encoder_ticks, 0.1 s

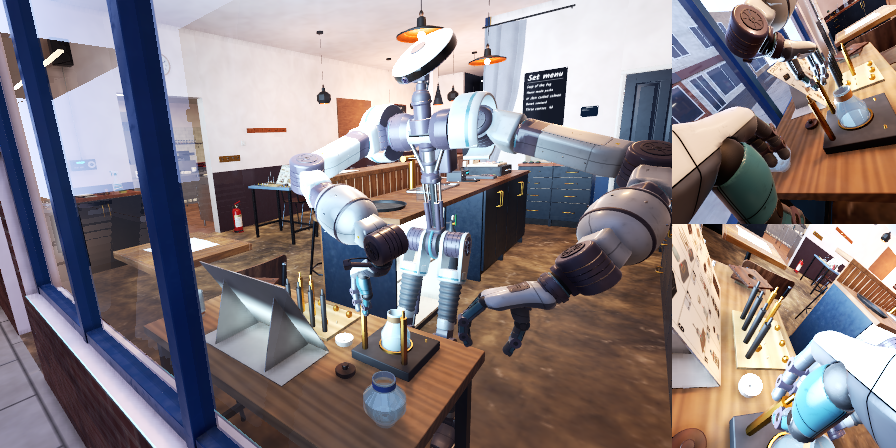R joints 87 1 -106 73 94 -108 -161, 567 88 880, -3 -4 -100, -56 -82 4, 6, tips 21 43 153, 34 71 154, 9 68 154. L joints 31 74 -43 93 128 -44 -78, 569 432 892, 13 -23 -96, -47 84 -26, 68, tips 21 -14 153, 34 -102 155, 9 -102 154. Torso joints 554. Base. Camera 1310 657 1338, -73 -65 -22, -65 76 -6
3037,2064,841,2881,3123,817,221,6,21,43,153,34,71,154,9,68,154,2404,2890,1560,3111,3505,1551,1160,68,21,-14,153,34,-102,155,9,-102,154,554,0,0,2048

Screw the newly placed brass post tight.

3020,2075,869,2858,3157,822,301,0,24,67,144,32,60,150,8,60,150,2405,2890,1559,3112,3504,1552,1162,68,21,-14,153,34,-102,155,9,-102,154,554,0,0,2048
